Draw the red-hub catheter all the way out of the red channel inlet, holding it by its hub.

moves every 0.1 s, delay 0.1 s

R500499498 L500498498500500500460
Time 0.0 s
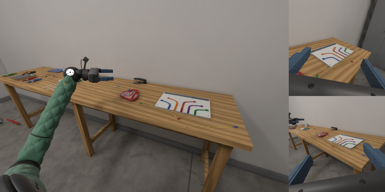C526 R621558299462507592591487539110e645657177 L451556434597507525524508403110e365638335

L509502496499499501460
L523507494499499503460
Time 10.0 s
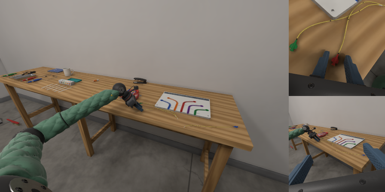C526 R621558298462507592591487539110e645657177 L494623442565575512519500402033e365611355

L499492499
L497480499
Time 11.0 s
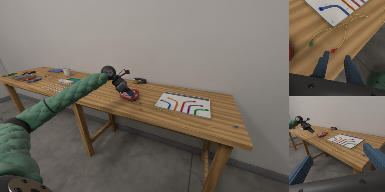C526 R621558299462507592591487539110e645657177 L480594439565575512519500402033e356595354

L499497498
hold
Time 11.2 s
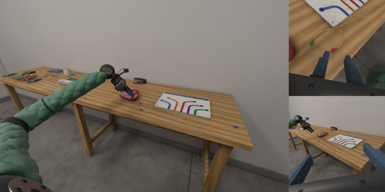C526 R621558299462507592591487539110e645657177 L479593439565575512519500402033e355594353

hold
hold
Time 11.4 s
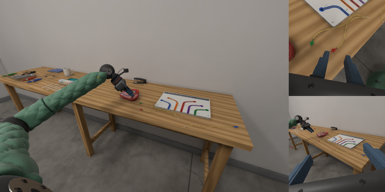C526 R621558299462507592591487539110e645657177 L479593439565575512519500402033e355594353

hold
L500499498
hold
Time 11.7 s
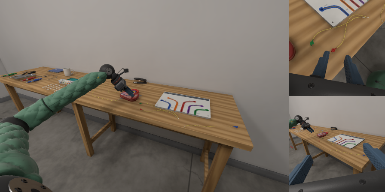C526 R621558299462507592591487539110e645657177 L479593439565575512519500402033e355594353

hold
hold
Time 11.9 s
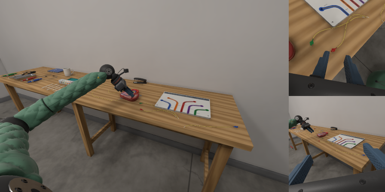C526 R621558298462507592591487539110e645657177 L479593439565575512519500402033e354594353

hold
hold
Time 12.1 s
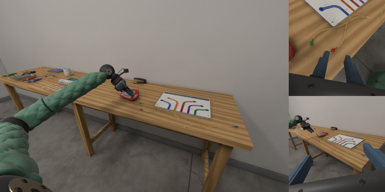C526 R621558298462507592591487539110e645657177 L479593439565575512519500402033e354594353

hold
hold
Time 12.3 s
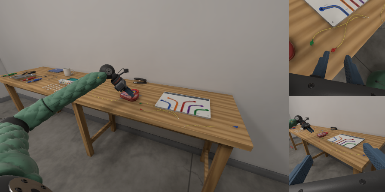C526 R621558298462507592591487539110e645657177 L479593439565575512519500402033e354594353

hold
hold
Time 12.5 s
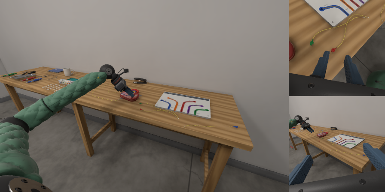C526 R621558298462507592591487539110e645657177 L479593439565575512519500402033e354594353

done
